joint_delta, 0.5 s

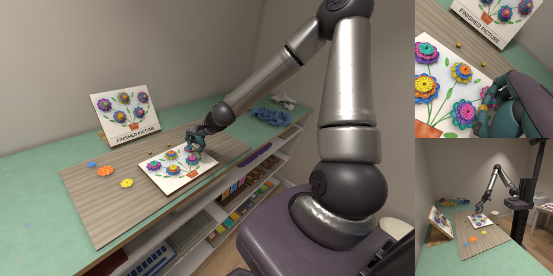R joints 31 40 43 120 -122 19 101, 516 73 81, 0 0 -100, 98 22 0, 2, tips 18 34 106, 19 57 108, 7 45 62, -10 43 56, -22 42 51. Torso joints 743. Base. Camera -3 366 542, 69 -47 -56, -51 -86 9

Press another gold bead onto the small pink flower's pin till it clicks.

R498520511503481524515498t500509495i501490494m500499501r499500501l500500500 B500500500
